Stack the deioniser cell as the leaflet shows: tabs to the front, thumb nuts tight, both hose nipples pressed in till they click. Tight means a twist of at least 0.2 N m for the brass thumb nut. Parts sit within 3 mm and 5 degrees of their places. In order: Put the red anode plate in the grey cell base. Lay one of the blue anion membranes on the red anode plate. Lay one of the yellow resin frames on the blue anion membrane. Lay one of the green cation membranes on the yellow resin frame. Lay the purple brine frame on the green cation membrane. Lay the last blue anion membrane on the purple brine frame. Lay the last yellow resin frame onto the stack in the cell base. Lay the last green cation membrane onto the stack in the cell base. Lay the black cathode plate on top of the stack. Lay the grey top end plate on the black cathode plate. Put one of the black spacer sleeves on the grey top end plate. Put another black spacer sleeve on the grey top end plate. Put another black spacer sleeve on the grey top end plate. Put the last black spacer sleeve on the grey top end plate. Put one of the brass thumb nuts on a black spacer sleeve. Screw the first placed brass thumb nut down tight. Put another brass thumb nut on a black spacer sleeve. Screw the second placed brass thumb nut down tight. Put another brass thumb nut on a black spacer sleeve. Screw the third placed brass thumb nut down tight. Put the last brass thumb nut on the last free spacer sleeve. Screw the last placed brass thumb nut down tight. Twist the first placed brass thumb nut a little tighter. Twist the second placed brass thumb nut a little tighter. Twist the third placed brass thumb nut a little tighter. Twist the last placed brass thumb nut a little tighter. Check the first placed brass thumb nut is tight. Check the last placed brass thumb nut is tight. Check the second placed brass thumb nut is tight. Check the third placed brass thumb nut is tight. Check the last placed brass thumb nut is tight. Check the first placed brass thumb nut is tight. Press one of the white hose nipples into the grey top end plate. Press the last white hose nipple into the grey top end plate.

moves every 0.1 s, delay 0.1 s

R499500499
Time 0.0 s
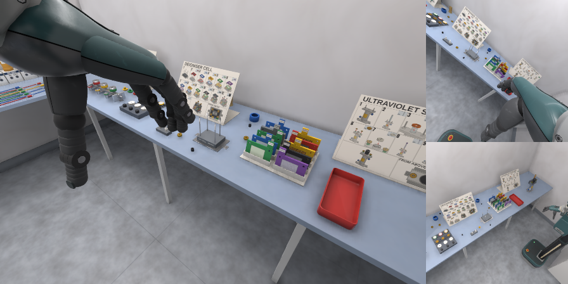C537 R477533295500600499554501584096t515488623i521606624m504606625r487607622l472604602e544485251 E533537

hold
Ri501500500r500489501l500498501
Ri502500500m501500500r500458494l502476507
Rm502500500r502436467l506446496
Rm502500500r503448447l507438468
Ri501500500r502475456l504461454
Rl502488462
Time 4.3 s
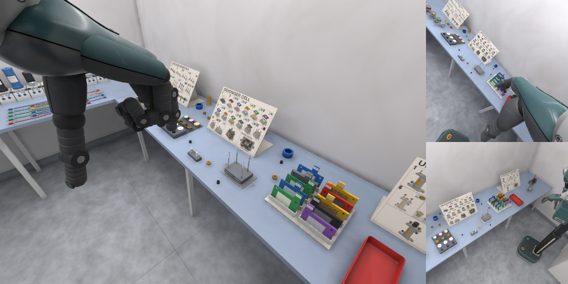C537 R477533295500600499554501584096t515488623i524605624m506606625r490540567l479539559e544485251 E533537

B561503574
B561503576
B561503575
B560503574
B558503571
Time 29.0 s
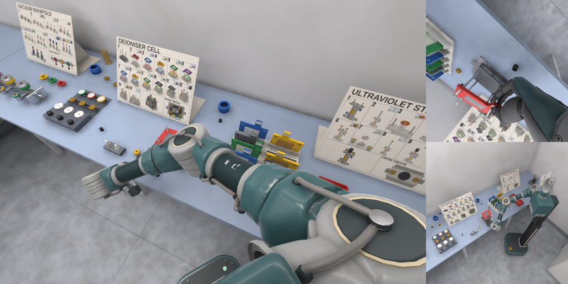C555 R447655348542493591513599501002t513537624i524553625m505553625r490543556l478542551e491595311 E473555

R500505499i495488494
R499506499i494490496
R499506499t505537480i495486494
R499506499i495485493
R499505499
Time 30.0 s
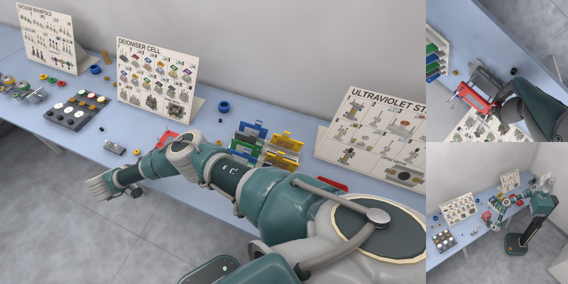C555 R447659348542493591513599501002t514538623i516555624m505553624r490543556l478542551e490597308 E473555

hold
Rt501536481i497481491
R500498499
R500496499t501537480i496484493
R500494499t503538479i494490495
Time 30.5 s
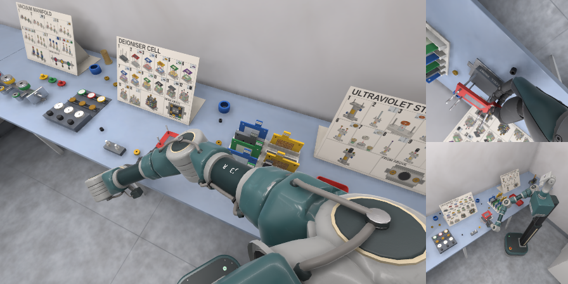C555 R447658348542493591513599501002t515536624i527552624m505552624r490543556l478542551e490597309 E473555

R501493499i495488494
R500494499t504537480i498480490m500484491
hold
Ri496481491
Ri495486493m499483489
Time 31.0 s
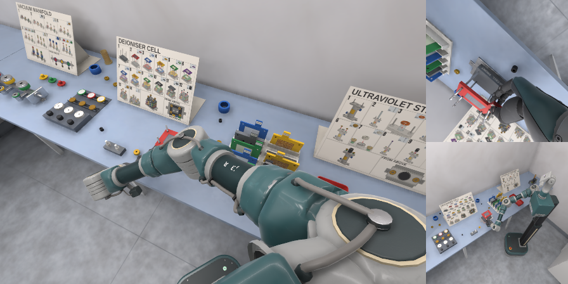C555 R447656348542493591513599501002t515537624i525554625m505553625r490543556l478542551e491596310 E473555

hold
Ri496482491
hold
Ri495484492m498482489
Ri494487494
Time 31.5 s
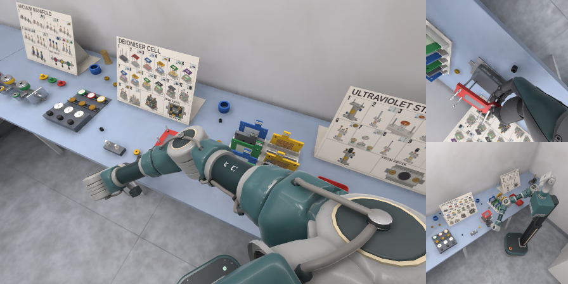C555 R447656348542493591513599501002t515537624i527553624m507553624r490543556l478542551e491596310 E473555

hold
R500501499501500500500i496482492
R500503499501500501500
R500504498502500502500
R500505498i498479490m499483490
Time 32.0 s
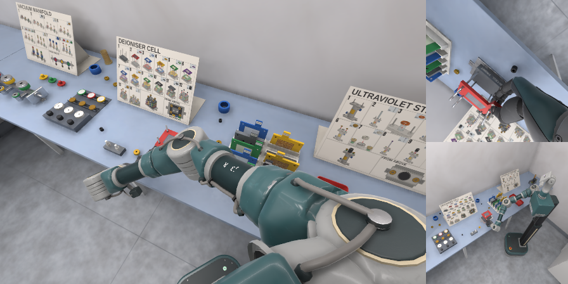C555 R447657348542493591512599502002t515537624i521555625m506553624r490543556l478542551e491596309 E473555

R500505499501500501500
R500505499
R500504499
R500504499
R500505499
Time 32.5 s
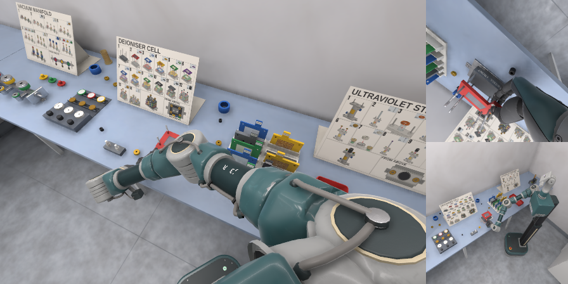C555 R447660348542493590511599503002t515537624i522555625m505552624r490543556l478542551e490598308 E473555

R500505499
R500505499
R500504499
R500505499500499500500
R500505499
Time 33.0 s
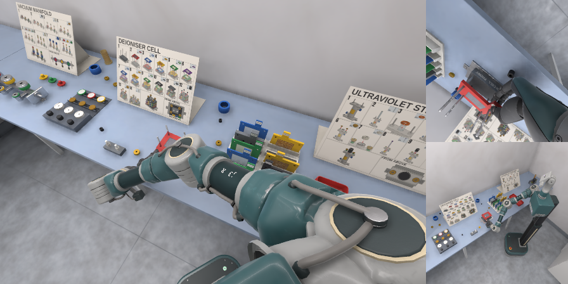C555 R447663348542493590511599503002t515537624i522555625m505552624r490543556l478542551e489599306 E473555

R500505499
R500504499
R500503499t502536481i497481491m500484491
hold
hold
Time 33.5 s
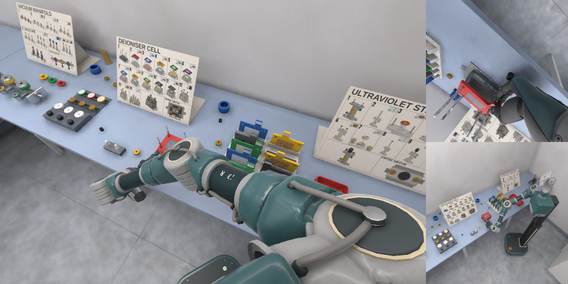C555 R447665348542493591511599503002t515537624i523555625m505553624r490543556l478542551e489600304 E473555

Rt502537480i495487494
Ri494489495
Rt501524490i496493497m500490495
R500498499t500504499i500498499m500498499
Rt500499500i502499499m500501500
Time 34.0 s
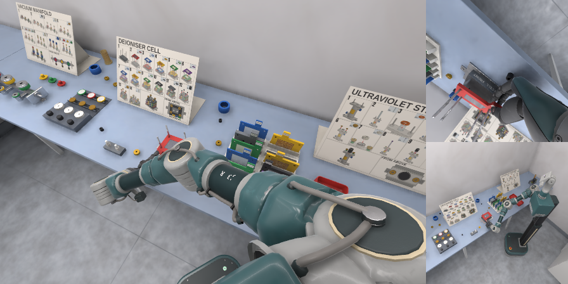C555 R447665348542493591510599503003t514536624i525554625m505553625r490543556l478542551e489600304 E473555

R501497499t500498500i501500500m500502500
R500497497t499499499i501501499m500503500
R498497494t499499499i501501499m500503500
R497498491t500495499i500506499m500507500r500498502l500499502
R495499487t500496500i498507500m501507500r500499503l500499503
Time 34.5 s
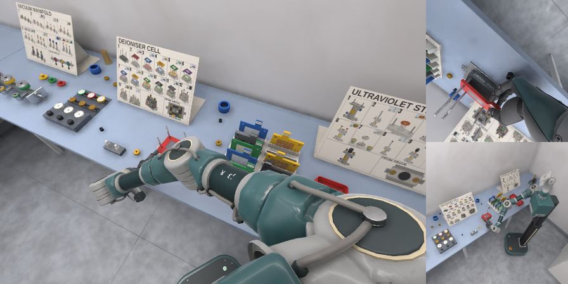C555 R446664347542493591510599503010t514532624i528558624m505556625r490543556l478542551e489600304 E473555

R494499486t500498501i497507501m501505501r500498507l501498506
R493500485t500501501i496504501m501503501l500500504
R495500487i496501500l500500502
Ri498499500m501500500r500500502l500500502
Ri500498500r500500502
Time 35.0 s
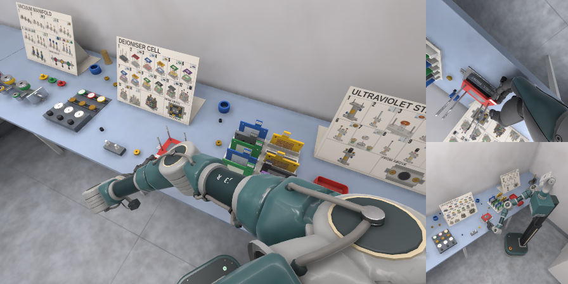C555 R444664341542493591511599503019t515530625i523565625m506563626r490540563l478540556e486600302 E473555

R500499499r500500502
R500499499r500500502l501500502
Ri500499500r500500502
hold
Rl500499501
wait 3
R506494497497501502500t500497500i500503500m500503500
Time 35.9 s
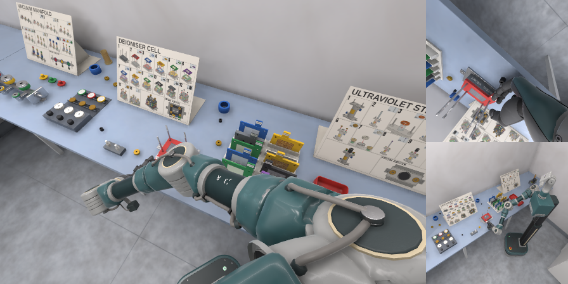C555 R443664341542493591511599503018t515530625i523563625m507563625r490540566l478539560e486600301 E473555

R513488494492501504500
R520481492488501507500
R525478490486501508500e538484540
R528474489485501508500e538475540
R529473488484501508500e537469538
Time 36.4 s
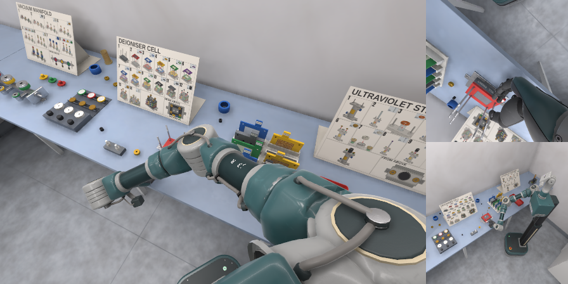C555 R451657338542512590501599486024t514527625i523566625m507566625r490540566l478539560e501594318 E473555

R529473488483501509500e541473533
R529473488482501509500
R529473488482501509500
R530474489483502508500
R531477491483502508500
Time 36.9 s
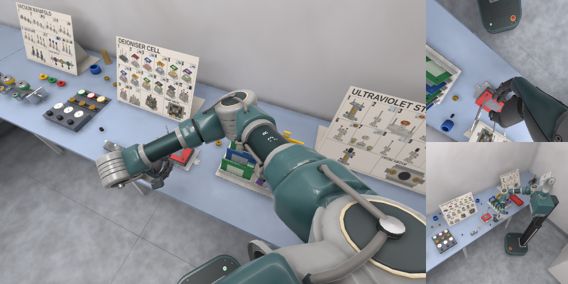C555 R464646332538541583488591460024t514527625i523566625m507566625r490540566l478539560e519585330 E473555

R532479494483501508500
R534482497483501509500
R536485499483501509500
R538489503482501508500
R539493506482501508500
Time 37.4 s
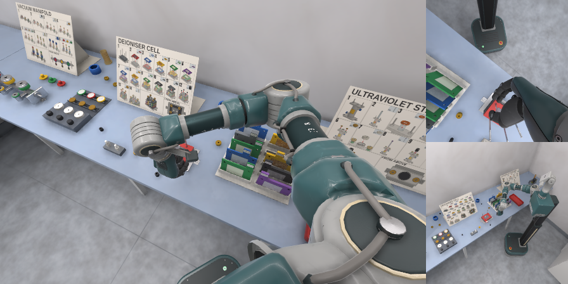C555 R482637329530571564474570434024t514527625i523566625m507566625r490540566l478539560e552579332 E473555

R540497510482501509500
R543500512483501509500
R544501515483501508500
R545502515483501508500
R544503516483501509500
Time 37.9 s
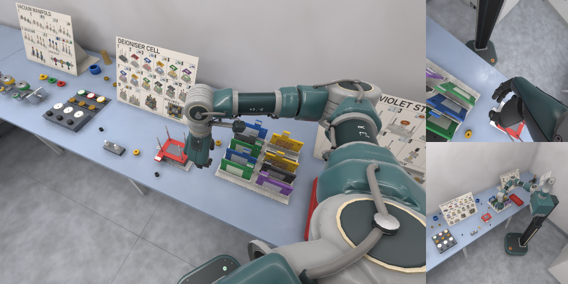C555 R500637334520589541465546418024t514527625i523566625m507566625r490540566l478539560e575575325 E473555

R544504515483501509500
R541503514484500508500
R537502513486500507500
R531502510488500506500
R526502508490500505500
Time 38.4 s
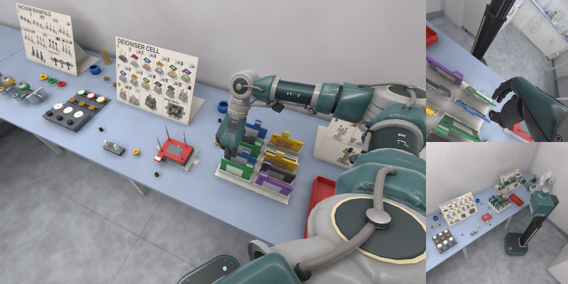C555 R522639341505599512459513410024t514527625i523566625m507566625r490540566l478539560e591570315 E473555

R520502506492500503500
R515501505494500502500
R509500503496500501500
R506500501498500501500
hold
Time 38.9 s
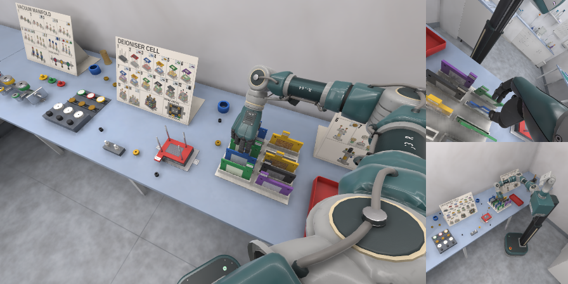C555 R530639344500600501458500409024t514527625i523566625m507566625r490540566l478539560e592570314 E473555

hold
hold
hold
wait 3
R499509498
R499519498
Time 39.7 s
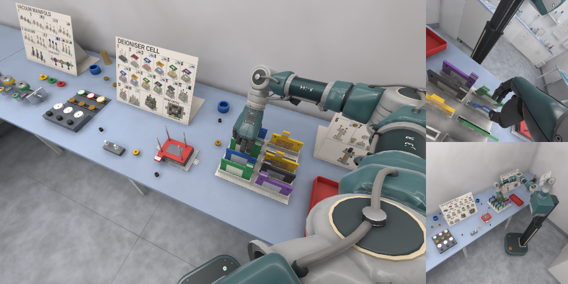C555 R530640344499600501459500409024t514527625i523566625m507566625r490540566l478539560e592570314 E473555

R499522498499500499500
R500518499
R499516499
R500515498
R500509498
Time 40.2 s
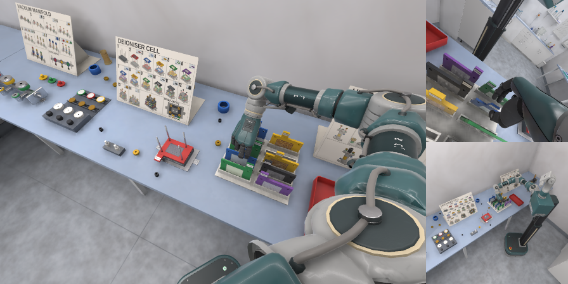C555 R530650344500600499458499409024t514527625i523566625m507566625r490540566l478539560e590574315 E473555

hold
hold
R499499499
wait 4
R499499499
hold
hold
hold
Rt501507500i500495500m500494500
hold
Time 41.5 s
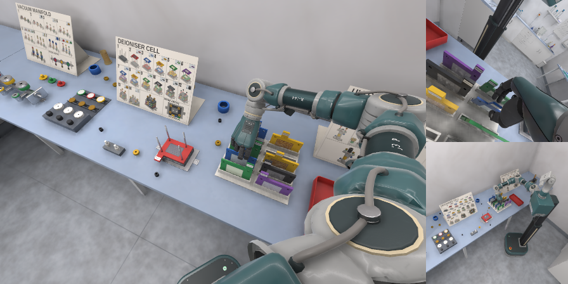C555 R530651344500600500458500409024t514528625i523566625m507566625r490540566l478539560e590574315 E473555

Ri500495500m500494500
Rt500506500i500495500m500494500
Rt500505500i500495500m500494500
Rt500505500i500495500m500494500
Rt500505500i500495500m500494500
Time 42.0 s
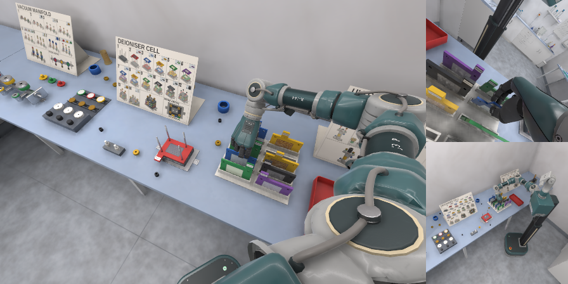C555 R530651344500600500458500409005t515537625i524558625m507556626r490540566l478539560e590574315 E473555

Rt500501499i500495500m500499499
Ri500495500
Rt501519493i499494497m499491495r500500498l501500499
Rt504534485i497487494m498484492r500500497l501500497
Rt506544476i495482490m498479489
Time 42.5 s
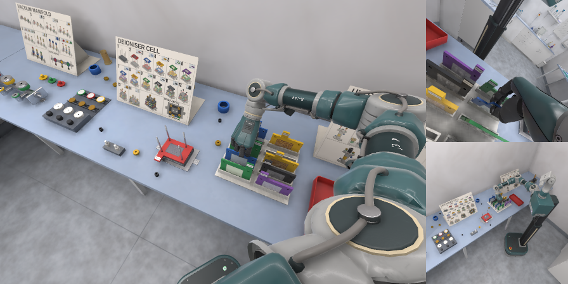C555 R530651344500600499458500409000t515538625i524554626m507554625r490540565l479539559e590574315 E473555

R499494498t506541476i495481490m497479488r500500497l501500497
R500483498r500500497l501501497
R500470499
R500459499r500500497l500500498
R499452499l500500498
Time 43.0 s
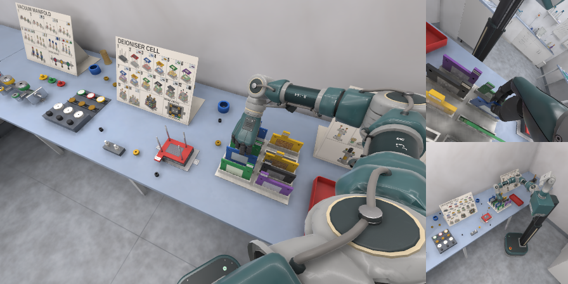C555 R530643344500600500459500409000t515540624i523554625m506554626r490540561l479540555e592571314 E473555

R499449498t506539477r500501497l500500498
R496450498503500499500
R489454497506500498500i495480489r500501498l500501498
R480466496511500495500
R472484495515500493500
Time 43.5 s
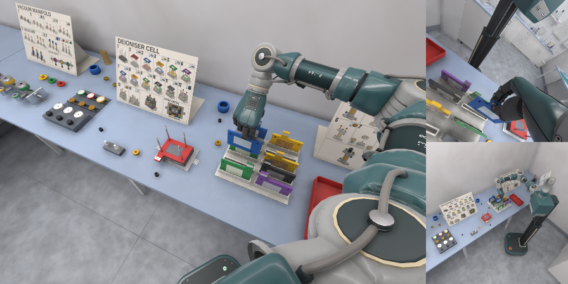C555 R528620344502600505459506409000t515540624i525554625m506554626r490541558l479540552e594564314 E473555

R467499495518500492500i494481490r500501499l500501499
R465506496518500492500
R465507495519500492500
R465507495519500492500i496479490m498479487r499501499e474504518
R466507495519500492500
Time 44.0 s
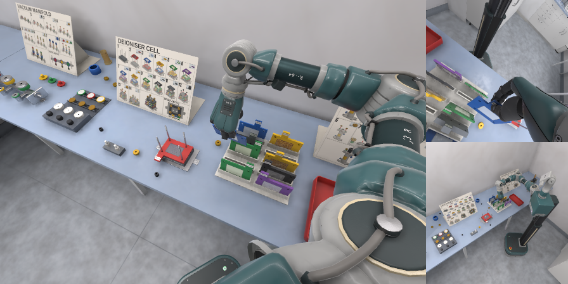C555 R512620344516592535462539416000t515541624i522555625m506554626r490542556l478541551e584567321 E473555

R466508496519500492500
R466509495519500491500
R466508495519500491500
R466508495519500492500
R466508495519500492500
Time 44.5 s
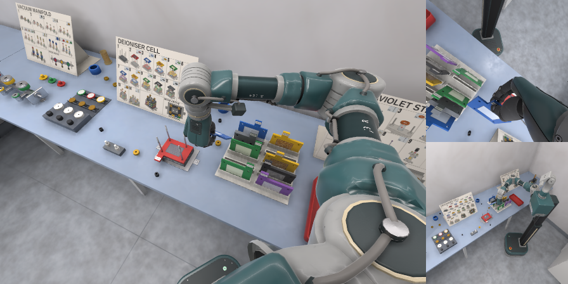C555 R496624343528573562470569434000t516541624i524555625m507554626r490542556l478541551e565572331 E473555

R466509495519500492500
R466509496519500491500e447507509
R466510496519500491500e445499508
R466509496520500491500e442489507
R466509496519500492500e438485503
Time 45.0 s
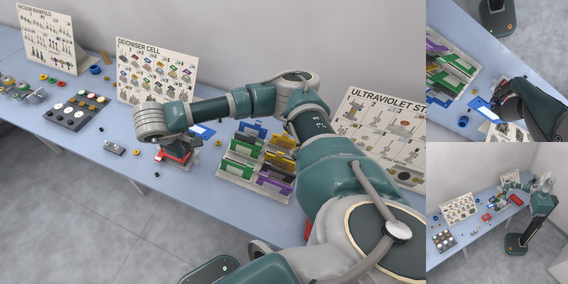C555 R480628343537544582482590460000t516541624i524555625m507554626r490542556l478541551e537574335 E473555

R467509497519500492500e436483498
R469510498518500492500e439486493
R471509498517499493500e446493489
R475509498514499494500
R479510498512500495500
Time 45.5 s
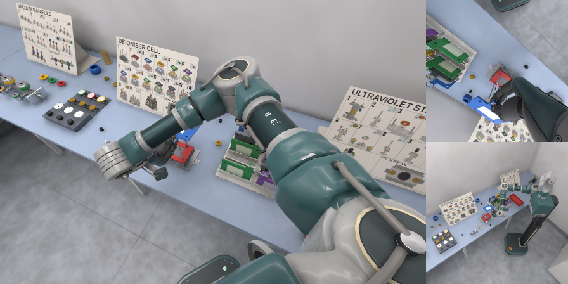C555 R467631343541514590494599487000t516541624i524555625m507554626r490542556l478541551e513568333 E473555

R486512498509500496500
R492514498
R497512498
R500509498
R500505499
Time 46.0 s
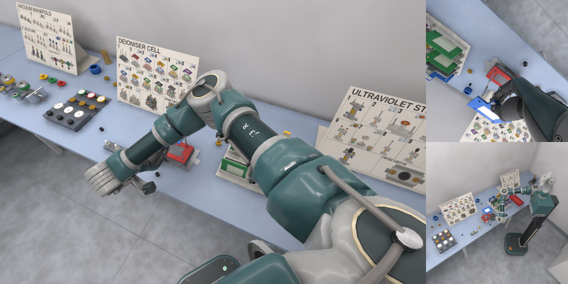C555 R460637342542500591500600500000t516541624i524555625m507554626r490542556l478541551e503574328 E473555

R500502499
Rt505538478i495478489r500501500
hold
hold
hold
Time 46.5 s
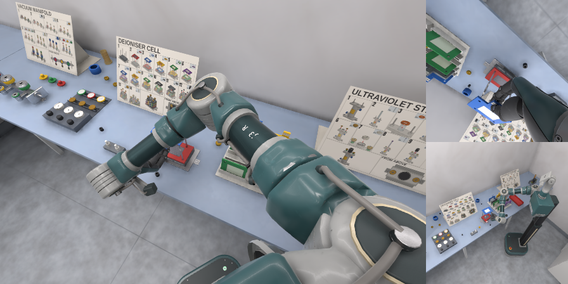C555 R460638342541500591499600500000t515541624i523555625m507554626r490543556l478541551e503574328 E473555

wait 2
R500504499499499497500
R500509499497498496500
R500512499496498496500
R500511499497499497500
R500511498
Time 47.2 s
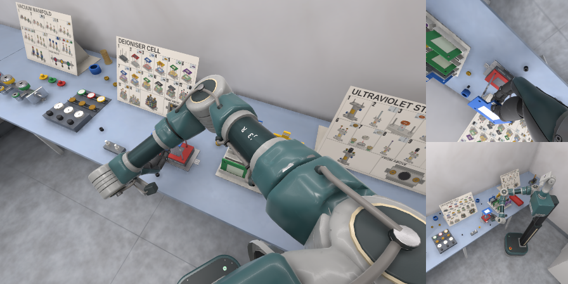C555 R460641343539502592504600496000t515541624i523555625m507554626r490543556l478541551e502576327 E473555

R499511498
R499511499
R500510499
hold
hold
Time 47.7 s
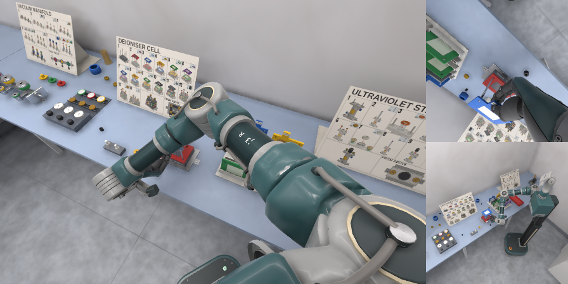C555 R461647343539502592505600495000t515541624i523555625m507554626r490543556l478541551e501579325 E473555

hold
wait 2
R499501499
R500503499
R500505498499499500500
R500505498
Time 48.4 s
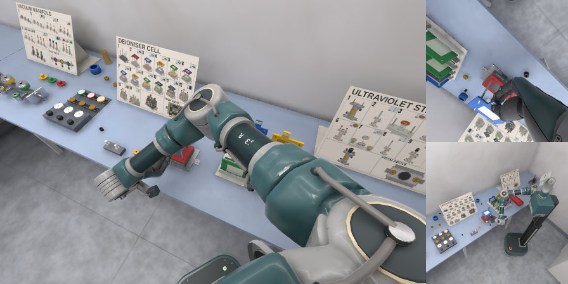C555 R460648343539503592505600495000t515541624i523555625m507554626r490543556l478541551e501580325 E473555

R500506499t504538479
R500506499
R499505498
R499505498
R500505499
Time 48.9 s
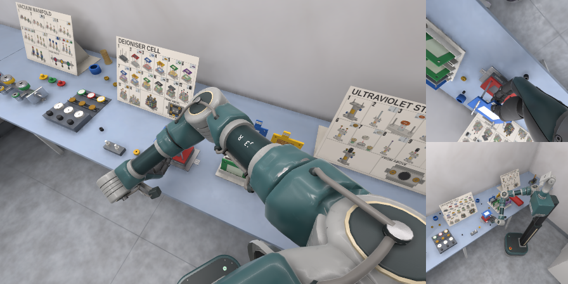C555 R460651342539504592505600494000t515541624i523554625m507554626r490543556l478541551e501581324 E473555

R500506499
R500505499
R500505499
R500505499
R500506499
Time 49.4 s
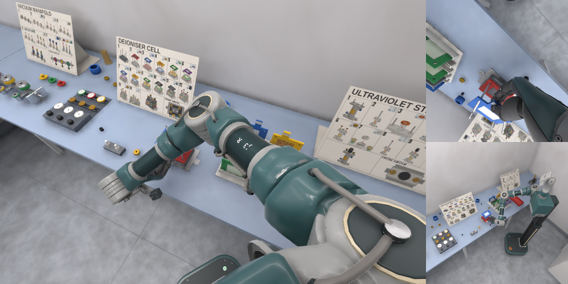C555 R460654343539504592505600494000t515541624i523554625m507554626r490543556l478541551e501583323 E473555

R500505498
R500505498
R499505499
R499506499
R500505499
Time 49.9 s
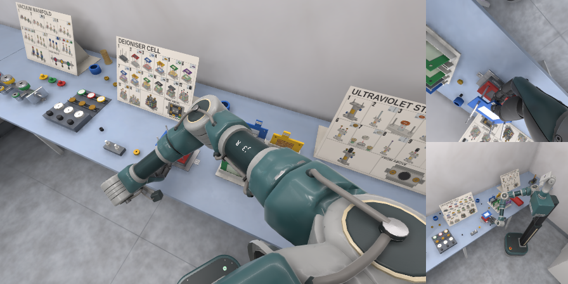C555 R460657343539503592505600494000t515541624i523554625m507554626r490543556l478541551e500585322 E473555

R500505498
R500505499
R499506498
R500505499
R500505499
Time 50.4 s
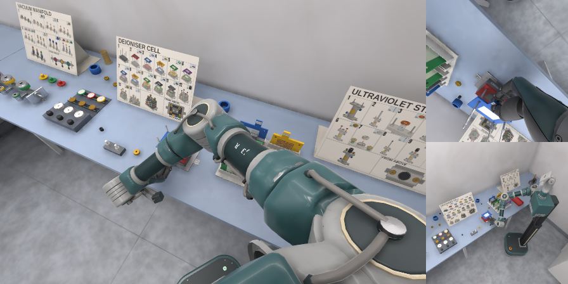C555 R460660342539504592505600494000t515541624i523554625m507554626r490543556l478541551e500587321 E473555

R500505499
R500505498
R500505499
R500506499
R499506499
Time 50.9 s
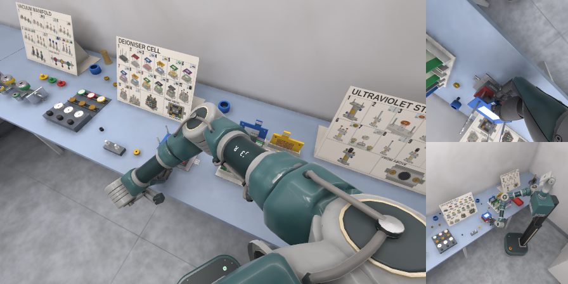C555 R460663342539504592505600494000t515541624i523554625m507554626r490543556l478541551e499589320 E473555

R500505498
R500503499
R500502499
hold
hold
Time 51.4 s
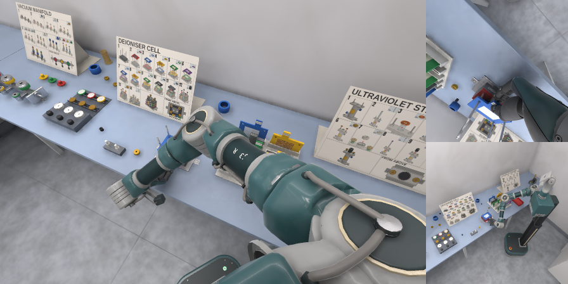C555 R460665342539504592505600494000t515541624i523554625m507554626r490543556l478541551e499590319 E473555

hold
R500498498t502520492i498488495m499488494
Rt499500500i500499500m500499500
R500497499t500499500i500501500m500501500
R499497499t500499500i500502500m499502500
R498497496t500500499i500503499m499502499
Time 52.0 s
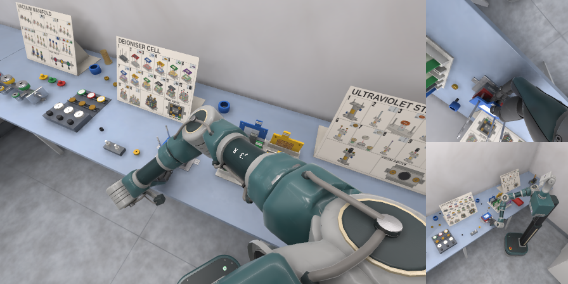C555 R460664342539504592505600494004t515537625i523556626m507556626r490543556l478541551e499589320 E473555

R497499492t500499499i500503500m500502499
R495499488t500492499i500508500m500508499r500498503l500499503
R494499485m500509499r500497504
R493499484t500494500i501505500m499505500r500498506l501498506
R494500486l501499504
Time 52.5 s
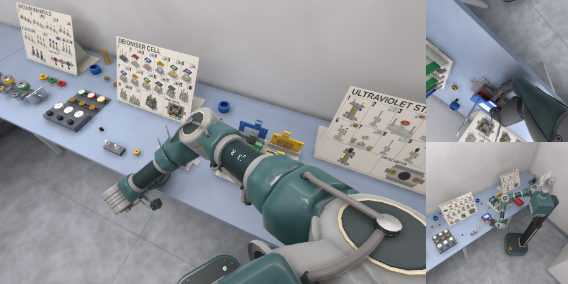C555 R458664338539504592505600494019t515531624i523564625m507564625r490541559l478540553e497590318 E473555

R496500491
Rt500501500i500499500m500499500r500500502l500500502
Rr500500502
R500500499r500500502l500500502
Ri500499500r500500502
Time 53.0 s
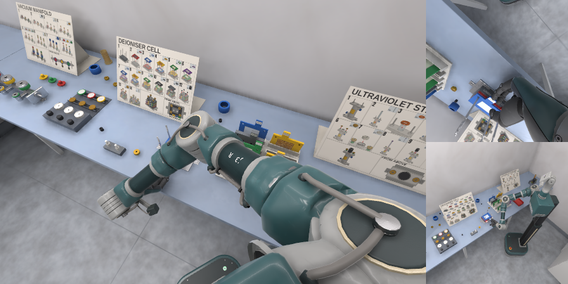C555 R457664335539503592505600494018t515531624i524564625m506563625r490541565l478539559e496591317 E473555

Rl501500501
Rl501500501
Rr500500501
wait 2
R506494496496501502500t500497500i500503500m500502500
R513487493492501504500
R521480492489501506500m500502500
R526477490486501507500
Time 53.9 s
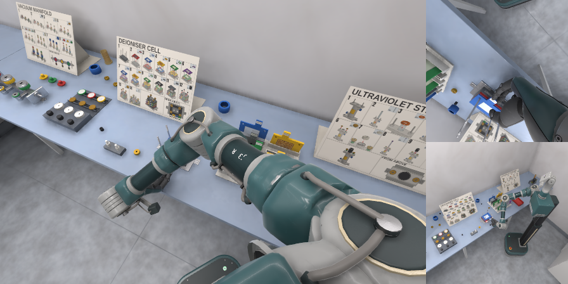C555 R460661333539511591501599487022t515528624i524566625m506565625r490540566l479539560e503587323 E473555

R529474488484501508500
R529472487483501508500
R530471487483501508500
R530472488483501508500
R531473488483502508500
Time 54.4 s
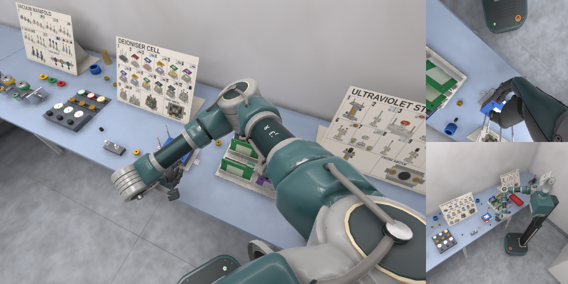C555 R474649327536542584488591460023t515528624i524566625m506566625r490540566l479539560e527577334 E473555

R532474490483502507500
R535476492483501507500
R537479495483501508500
R542483499483501508500
R545487502483502508500
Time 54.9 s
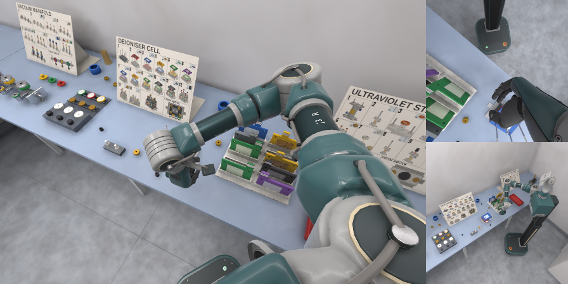C555 R491638323529569567475573436023t515528624i524566625m506566625r490540566l479539560e558569334 E473555

R549492507483502507500
R552496511483501507500
R554500515484501507500
R554502516485501507500
R553503516485501507500
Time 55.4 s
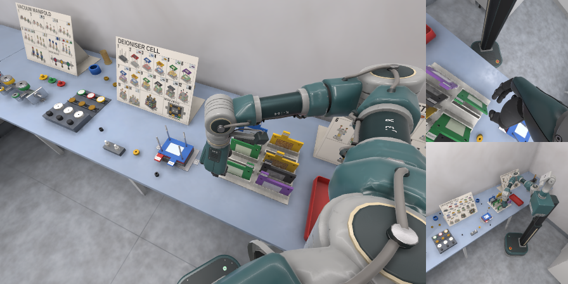C555 R516636328520588543466547419023t515528624i524566625m506566625r490540566l479539560e591562317 E473555

R553503516485501507500
R554503517485501507500
R553503516486500507500
R550503515486500506500
R544502513488500506500
